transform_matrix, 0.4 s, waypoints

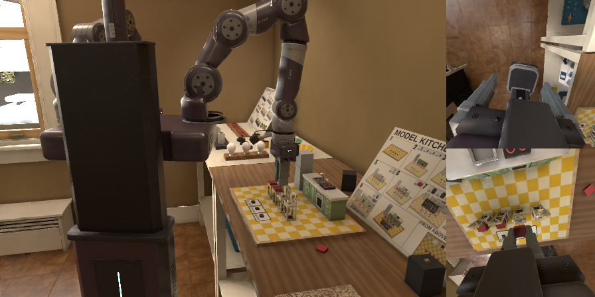R 87 -420 120, 0 1 -100, -97 -26 0, 23. L 452 98 163, 0 0 -100, 0 -100 0, 94. Base. Camera -847 -325 493, 96 9 -28, 8 -100 -2
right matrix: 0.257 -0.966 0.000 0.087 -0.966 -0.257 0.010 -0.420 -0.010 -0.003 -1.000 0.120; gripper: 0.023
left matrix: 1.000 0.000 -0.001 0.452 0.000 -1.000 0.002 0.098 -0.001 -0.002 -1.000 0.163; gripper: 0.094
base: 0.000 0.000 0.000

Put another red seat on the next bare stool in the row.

right matrix: 0.258 -0.966 0.000 0.087 -0.966 -0.258 0.004 -0.419 -0.004 -0.001 -1.000 0.087; gripper: 0.011
